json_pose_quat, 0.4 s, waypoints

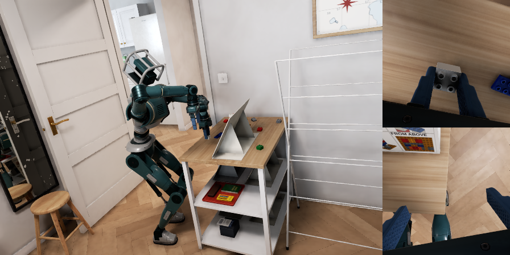R 409 -255 997, 0 0 -100, 0 -100 0, 110. L 410 -15 819, 1 -1 -100, 26 97 -1, 30. Base. Camera 784 -1794 1531, -24 91 -33, 97 20 -17
{"right": {"position": [0.409, -0.255, 0.997], "rotation": [0.000, -1.000, 0.001, -0.001], "gripper": 0.110}, "left": {"position": [0.410, -0.015, 0.819], "rotation": [0.005, 0.130, 0.992, -0.004], "gripper": 0.030}, "base": [0.000, 0.000, 0.000]}

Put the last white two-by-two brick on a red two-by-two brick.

{"left": {"position": [0.443, 0.068, 0.890], "rotation": [0.001, 0.126, 0.992, -0.003], "gripper": 0.000}}
